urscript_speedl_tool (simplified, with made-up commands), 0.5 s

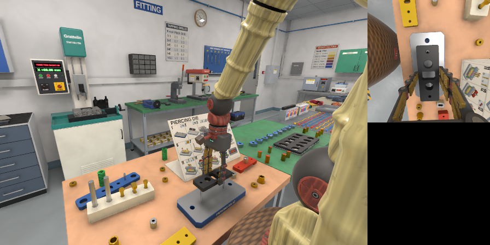R 119 378 545, -1 100 1, -60 -1 80, 57. Base. Camera 496, 0 29 96, 100 -1 0

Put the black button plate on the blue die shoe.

speedl(in_tool([-0.007, -0.007, 0.020, 0.00, 0.00, 0.00]), a=5)
rq_move(164)
set_base([0.000, 0.000, 0.000])
